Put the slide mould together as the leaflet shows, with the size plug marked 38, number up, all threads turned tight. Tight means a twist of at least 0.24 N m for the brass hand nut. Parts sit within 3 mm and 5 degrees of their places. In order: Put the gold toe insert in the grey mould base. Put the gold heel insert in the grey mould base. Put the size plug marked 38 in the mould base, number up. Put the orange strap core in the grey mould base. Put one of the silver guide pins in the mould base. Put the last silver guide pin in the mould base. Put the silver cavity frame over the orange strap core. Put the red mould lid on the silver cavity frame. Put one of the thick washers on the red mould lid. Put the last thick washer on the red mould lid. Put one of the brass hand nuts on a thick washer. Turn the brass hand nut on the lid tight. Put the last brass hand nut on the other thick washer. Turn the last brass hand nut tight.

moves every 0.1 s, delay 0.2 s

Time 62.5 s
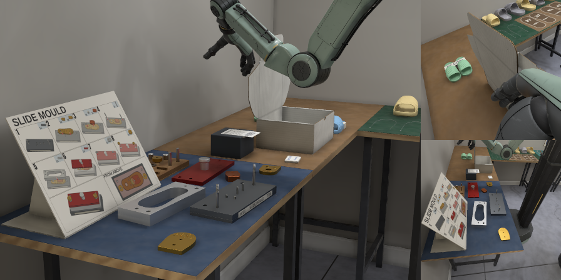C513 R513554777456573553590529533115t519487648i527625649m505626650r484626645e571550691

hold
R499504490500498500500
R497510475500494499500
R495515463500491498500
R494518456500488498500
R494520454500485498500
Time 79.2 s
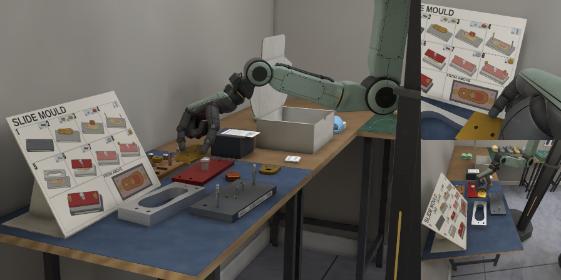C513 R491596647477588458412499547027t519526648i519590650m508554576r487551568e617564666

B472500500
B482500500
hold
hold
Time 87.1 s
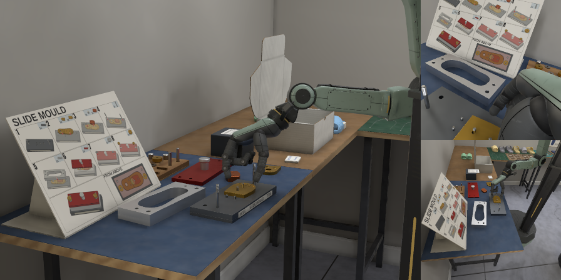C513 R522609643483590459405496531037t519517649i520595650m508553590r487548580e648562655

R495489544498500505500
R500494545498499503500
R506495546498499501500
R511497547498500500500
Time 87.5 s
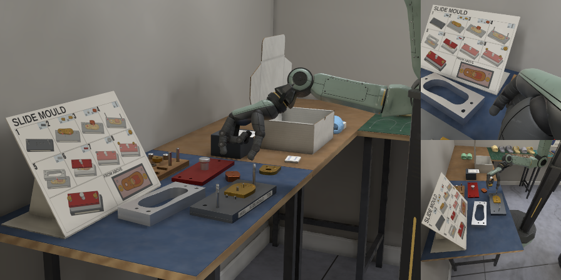C513 R520601661475586455406489531037t519517649i520595650m508553590r487548580e643563651

R516500548498500498500
R520502548499500497500
R524505547499500496500
R529509543500500496500
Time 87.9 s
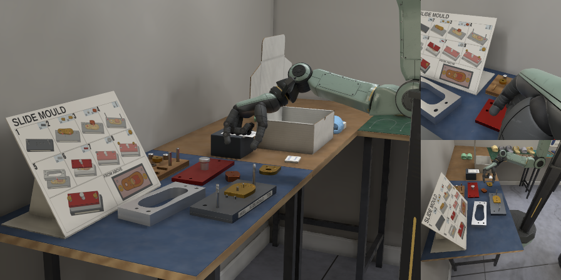C513 R524600680475584452405490531037t519517649i520595650m508553590r487548580e637564650

R534513538500500496500
R535522531499499496500
R533531524499499496500
R523534515500500496500
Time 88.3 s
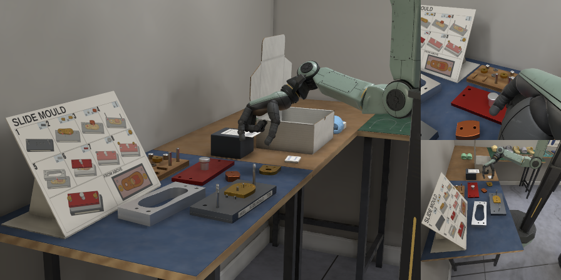C513 R538604701479584451405494531037t519517649i520595650m508553590r487548580e630564654

R510534507500500497500
R503524501
hold
R500501500
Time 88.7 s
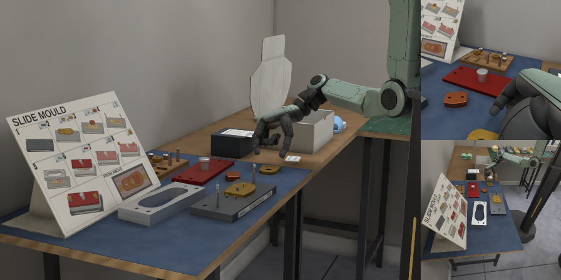C513 R546618707482584449405498531037t519517649i520595650m508553590r487548580e628565655

hold
Ri500499500
R499505500500500499500t500504500i500496500
R499511500m500500499
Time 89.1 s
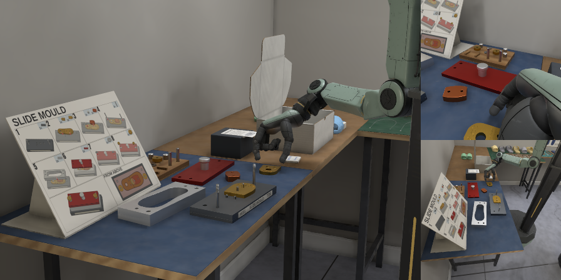C513 R547619706482585450405498531037t519517649i520595650m508553590r487548580e628565655

R499513500t500500499i499500500m500500499
R500511500t500501500i500499500m500500501
R500507500t501508499i501492499m500500499r500500499
Rt500499500i500499500m500500499
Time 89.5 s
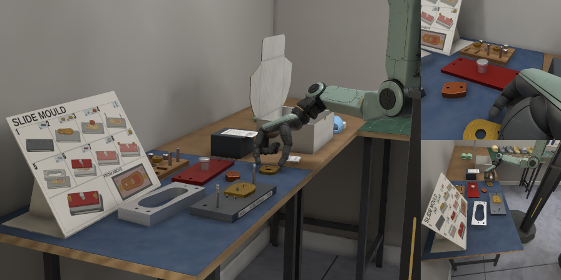C513 R546624706483585450405499530033t519520648i519592650m508553589r487548580e628565656

R500501500t500499500i500501500m500500501r500500501
Rm500500501r500500501
Ri499500500
Rt500504500i500496500
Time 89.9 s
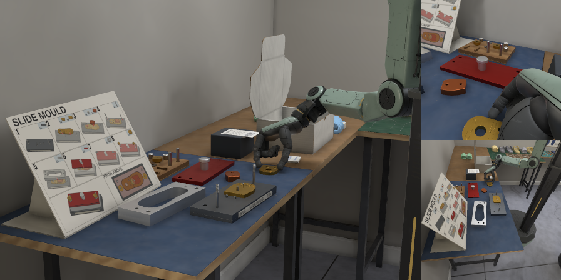C513 R546625707483585450405499530031t519521648i520590650m508552589r487548580e628565656

Rt500505500
Rt500505500i500495500
Rt500499500i500496500
R500500500i500496500
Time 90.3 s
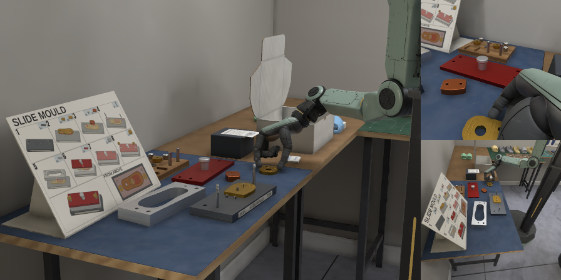C513 R546625707483585450405499530027t520524649i520588650m508552589r487548580e628565656

Ri500495500
Ri500495500
Ri500495500
Ri501495500
Rt500507499i501493498m500500499r500500499
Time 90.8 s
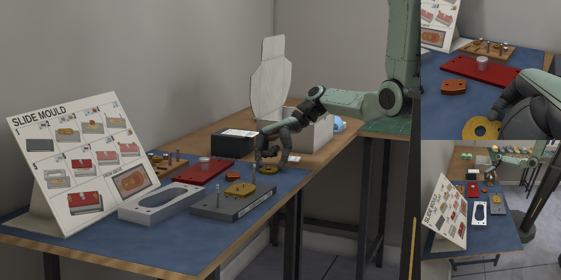C513 R546625707483585450405499531026t520523649i520582650m508552589r487548580e628565656

Rt501516498i502485496m500500496r500500497
Rt501524495i503478493r500500496
Rt501522495i503478493m500500496r500500496
Rm500500496r500500497
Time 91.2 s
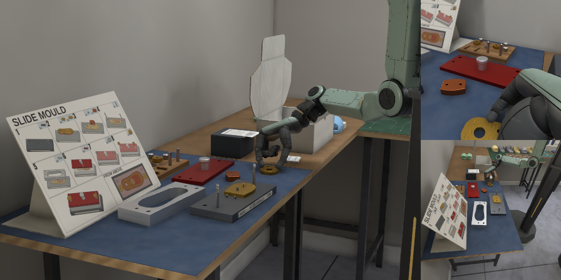C513 R546625707483585450405499530020t520527648i521580650m508552586r487548577e628565656

Rm500500496r500500497
Rm500500496r500500497
Rm500500496r500501497
Rm500500496r500501497
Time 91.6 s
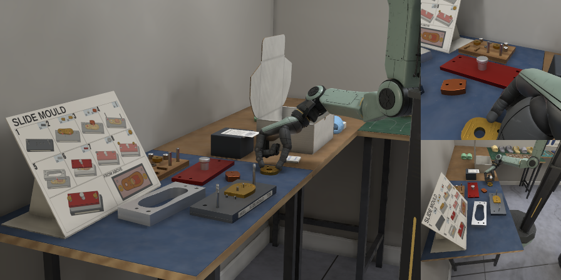C513 R546625707483585450405499530020t520527648i520580650m508553581r487548573e628565656

hold
Rm500501497r500501497
hold
hold
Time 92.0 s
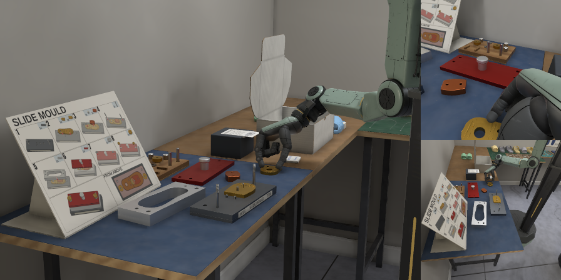C513 R546625707483585450405499530020t520527648i520580650m508553577r487550570e628565656

R499493499r500502499
R496482497500501500500
R485475490
R472473480500502500500
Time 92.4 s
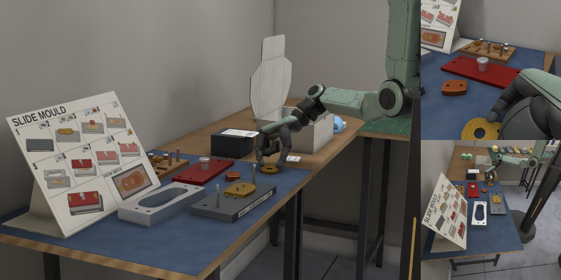C513 R546622706483585450405499531021t519527648i520580650m508554576r487552567e628565655

R466476472500503500500
R466479466500503500500
R468483462500503501500
R470487459500504501500
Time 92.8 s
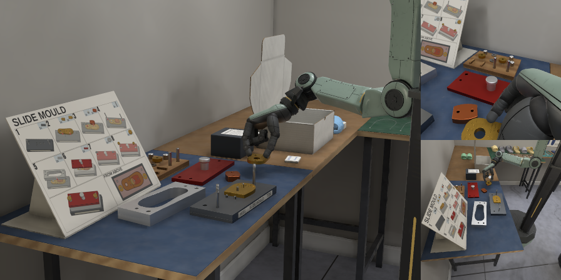C513 R532612694482585451406500534021t519527648i520580650m508554576r487552567e631564653

R474491456499504501500
R476494455499504501500
R479497455500504501500
R482499455500503501500
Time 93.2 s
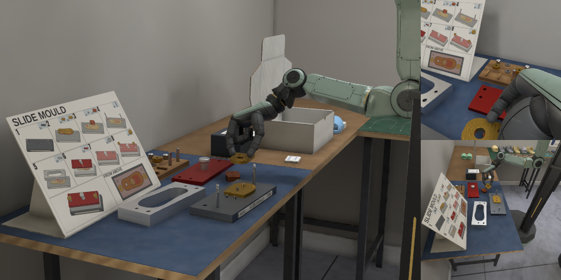C513 R520608675480585452408500539021t519527648i520580650m508554576r487552567e636564652

R483499455500503502500
R485500455499504501500
R487502453499504501500
R490504452500503501500
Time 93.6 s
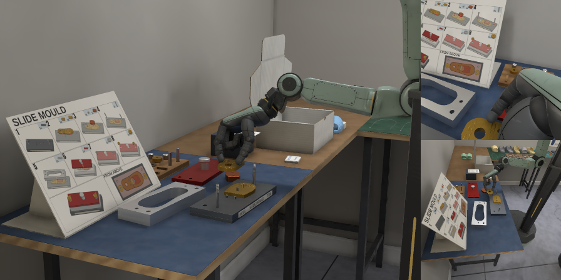C513 R513608655477585454410499544021t519527648i520580650m508554576r487552567e639564655

R495506451500502501500
R501509452499502501500
R507512456499502500500
R507514468
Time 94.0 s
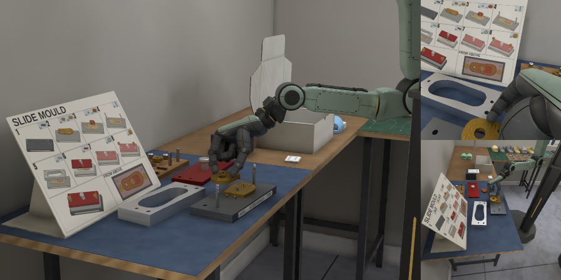C513 R511611634474585455412498548021t519527648i520580650m508554576r487552567e639564659

R505513481
R502507492499500500500
R501502499
hold
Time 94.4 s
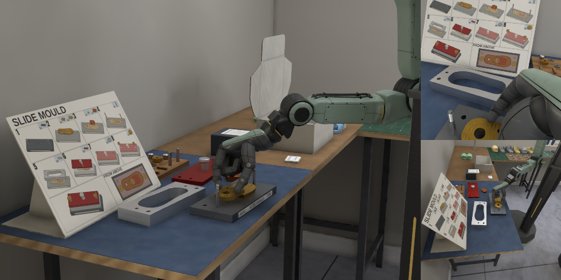C513 R513616624474585455413499549021t519527648i520580650m508554576r487552567e639564661

hold
R499500502497500501500
R498500503495501502500
R499500503496501501500
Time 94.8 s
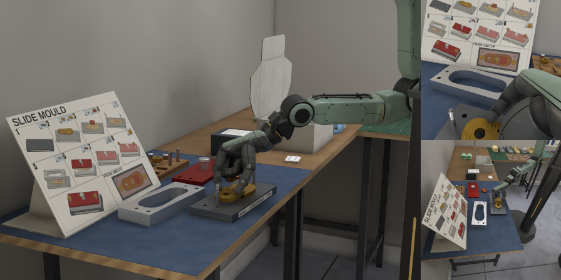C513 R513616624473584453413499549021t519527648i520580650m508554576r487552567e640564661

hold
hold
hold
R501502500
R501505501
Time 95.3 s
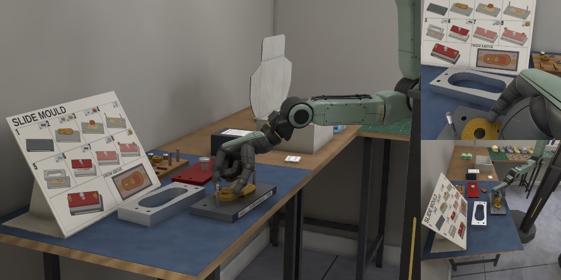C513 R512616625472582450413500550021t519527648i520580650m508554576r487552567e640564660

R501507501
R500506500
R500503500
hold
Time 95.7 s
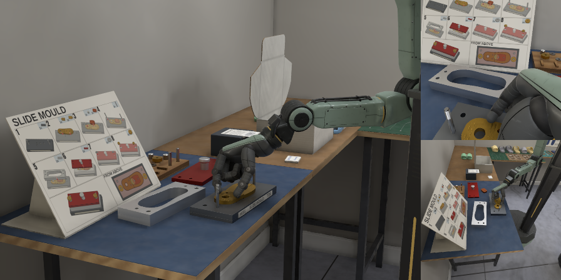C513 R512619625472582450413500550021t519527648i520580650m508554576r487552567e640564660

hold
R501501500t502519495i503481494m500500501r500499501
Rt501510498i501492498m500499506r500498505
Rt501500500i500505500m500498509r500499506
Rt500496500i499510500m500499507r500497509
Rt500495500i499511500m500500504r500498508
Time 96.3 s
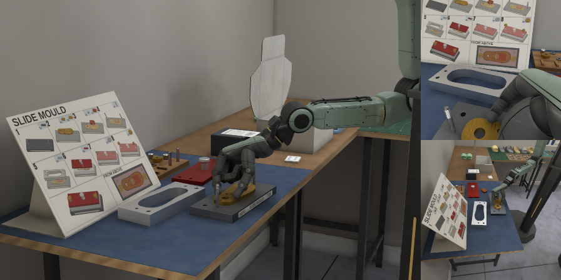C513 R513619625472582450413500550020t520527648i520580650m508552581r487550572e640564660

Rt499494500m500500503
Rt499495500i500502500m500501505
Ri500499500
hold
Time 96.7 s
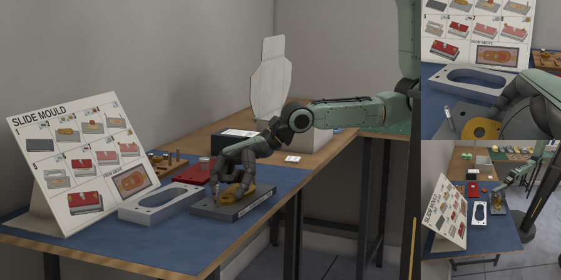C513 R513620625472582450413500550030t520523648i519591650m508552586r487548579e640564660

Rt500500501
Rt500502500
Rt500502500
Rt500502500
hold
R500497500t500502500
R500492500
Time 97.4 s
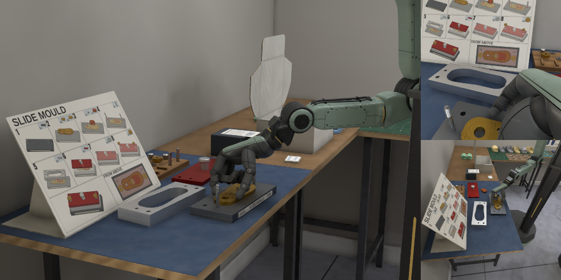C513 R513620625472582450413500550031t520522649i520590650m508553589r487548580e640564660

R500489500t500501500
R500488500
R500490500t500499500
hold
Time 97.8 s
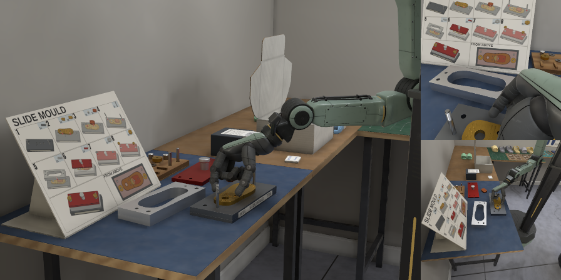C513 R513616625472582451413500550029t520523649i520590650m508553589r487548580e640564660

hold
hold
hold
Rt500499500i500502500
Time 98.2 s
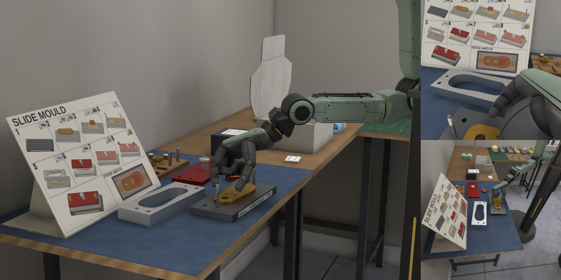C513 R513614625472582450413500550030t520522649i520590650m508553589r487548580e641564661

Rt499492502i499510502
Rt500479502i500521502
Rt500474500i500529499
Rt501475497i501522497
Rt500484497i500513497
hold
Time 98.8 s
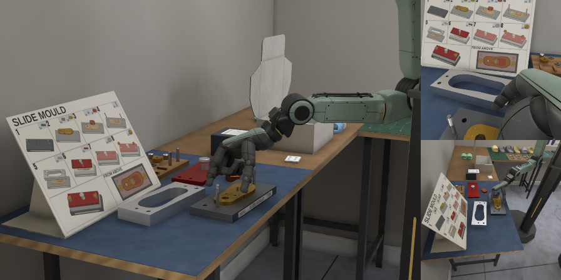C513 R513614625472582450413500550067t519499650i519617651m508553589r487548580e641564660

hold
Ri500501500
R496499509500500501500t500504501i500496501
R490498524500502502500t500507501i500493501
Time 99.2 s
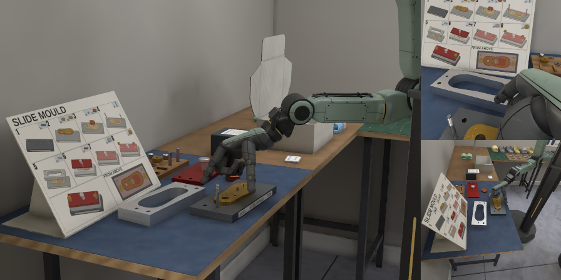C513 R513614625472582450413500550082t519487647i519624649m508553589r487548580e641564660

R484497536500504502500t500510501i500490501
R481497544500506502500t500511500i500490500
R479497548500507503500t500511500i500490500
R479497548500507504500t500510500i500490500
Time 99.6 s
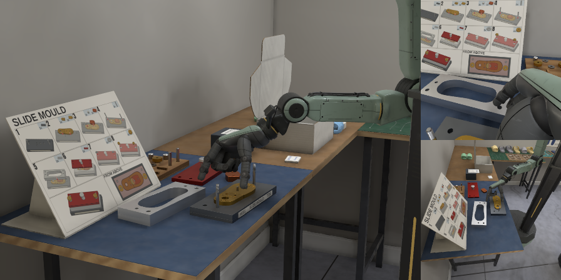C513 R508613634469581451415499552071t520494649i519616650m508553589r487548580e639564659

R479497548501508504500t500509499i500490497
R479497548501510504500t500510494i500490491
R479496547503510503500t501511487i501490486
R479496546506511503500t502510483i503491484
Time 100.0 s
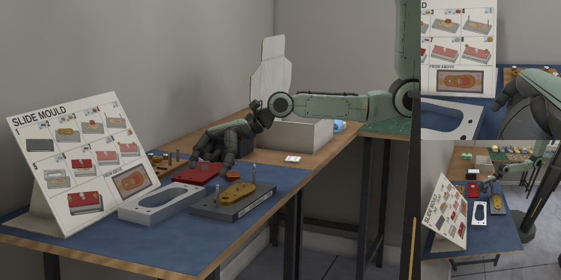C513 R497612658459579455422494562048t520509648i519600648m508553589r487548580e631565657

R479496546509512504500i502492490
R479497546511512503500t501506493i502491496
R478496545512512501500t500507497i501491499
R478495545511513498500t500510499i500495500
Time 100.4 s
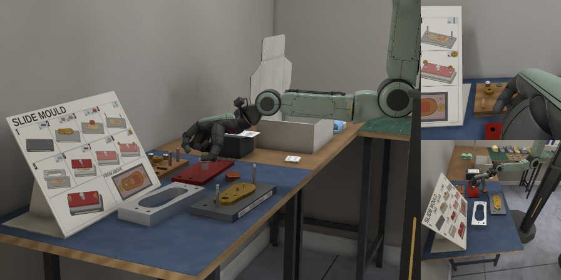C513 R487610679448580469433484573030t522521631i522588631m508553589r487548580e622564659

R478495543510513494500t500499500i500499499
R478495539508511489500t500498499i500498499m500499497r500500497
R479495536506510485500t500500499i500499500m500499500r500500501
R481495533505509484500t500504500r500500501
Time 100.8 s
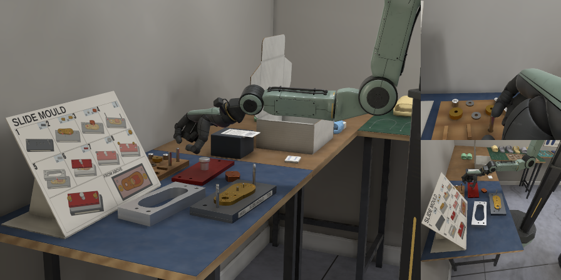C513 R478609699450586491445477580020t522528629i523581630m508553589r487548580e607562663

R483496530503507483500t501504500
R483497529501506482500t501500500i500499500
R485500526500505483500t500502499i500497499m500500498r500500498
R487507521500504485500t500501500i500500501m500501500r500500499
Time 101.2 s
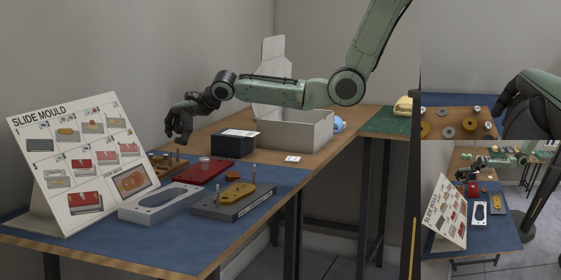C513 R470608714471596500450485585017t522530629i523580630m508552589r487548580e585555669

R489513518500503487500i500499500r500500501
R493518513499502489500t500501500i500501500r500500501
R496522506499502491500
R499517502t500501500i500501500
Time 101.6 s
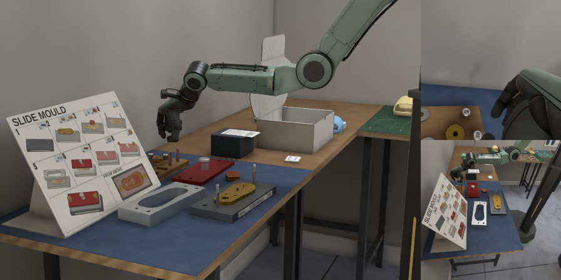C513 R465613723493600501453496588015t522531629i523579631m508553589r487548580e568544675

hold
R501500499500500500500
hold
R500500500
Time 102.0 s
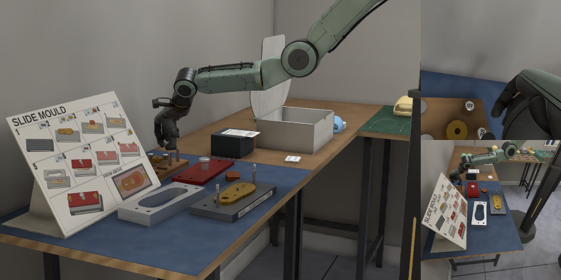C513 R465618724499600500454500589015t522532629i523580630m508553589r487548580e564540676

R500506501
R500511501
R501513501500501500500
R501511500
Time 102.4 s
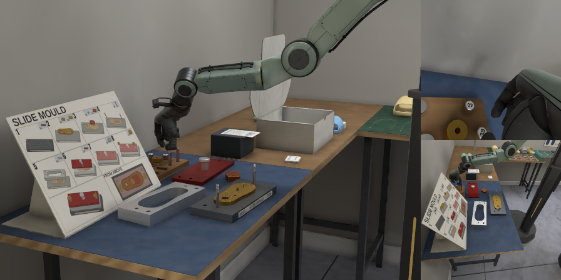C513 R465619724500600500454500589015t522533629i523580630m508553589r487548580e563540676

R501507500
R500502500
hold
hold
